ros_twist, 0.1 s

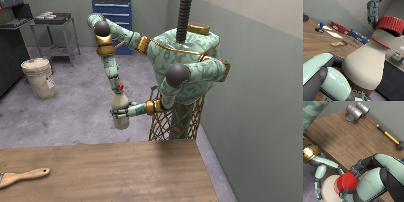R 342 -89 187, -27 -5 -96, 68 70 -23, 29, tips 14 18 104, 21 60 106, 6 59 105. L 335 -92 73, 9 -96 -25, -100 -9 0, 62, tips 13 -5 104, 17 -82 106, 3 -78 105. Camera 721 365 542, -64 -49 -59, -63 78 4

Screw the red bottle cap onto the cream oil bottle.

right_twist: {linear: {x: -0.005, y: 0.003, z: -0.009}, angular: {x: 0.03, y: -0.17, z: 0.00}}
right_gripper: {position: 0.014}
right_thumb: {thumb_x: 0.000, thumb_y: 0.000, thumb_z: 0.000}
right_index: {index_x: 0.000, index_y: 0.000, index_z: 0.000}
right_middle: {middle_x: 0.000, middle_y: 0.000, middle_z: 0.000}
left_twist: {linear: {x: 0.001, y: -0.002, z: -0.004}, angular: {x: 0.00, y: 0.00, z: 0.00}}
left_gripper: {position: 0.047}
left_thumb: {thumb_x: 0.000, thumb_y: 0.000, thumb_z: 0.000}
left_index: {index_x: 0.000, index_y: 0.000, index_z: 0.000}
left_middle: {middle_x: 0.000, middle_y: 0.000, middle_z: 0.000}
